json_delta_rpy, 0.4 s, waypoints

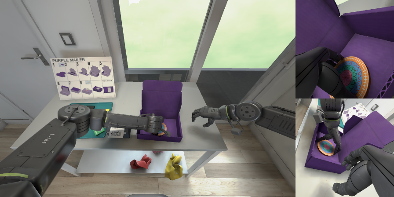R 438 -255 943, 8 12 -99, 54 83 14, 40, tips 13 13 104, 18 66 105, 3 65 105, -11 66 102, -23 67 92. L 483 -71 816, 0 0 -100, -92 39 0, 81, tips 13 15 101, 17 -91 104, 3 -92 104, -11 -89 102, -23 -82 88. Base. Head 0 45. Camera 135 -2 1415, 71 0 -71, 0 -100 0

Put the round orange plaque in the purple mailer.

{"right": {"position": {"x": 0.0, "y": 0.1, "z": 0.0}, "rotation": {"roll": -0.1, "pitch": 0.0, "yaw": 0.0}, "thumb": {"thumb_x": 0.1, "thumb_y": 0.1, "thumb_z": 0.0}, "middle": {"middle_x": 0.0, "middle_y": -0.4, "middle_z": -0.1}, "ring": {"ring_x": 0.0, "ring_y": -0.1, "ring_z": -0.2}, "little": {"little_x": 0.1, "little_y": 0.0, "little_z": 0.0}}, "left": {"position": {"x": -0.4, "y": -0.1, "z": -0.8}, "thumb": {"thumb_x": 0.0, "thumb_y": 1.1, "thumb_z": -0.5}, "index": {"index_x": 0.4, "index_y": -0.6, "index_z": -0.6}, "middle": {"middle_x": 0.0, "middle_y": -0.1, "middle_z": -0.5}, "ring": {"ring_x": 0.4, "ring_y": -0.6, "ring_z": 0.0}, "little": {"little_x": -0.1, "little_y": 0.0, "little_z": 0.0}}, "base": {"forward": -0.1, "left": -0.1, "turn_left": 0.0}, "head": {"pan": 0.0, "tilt": -0.1}}
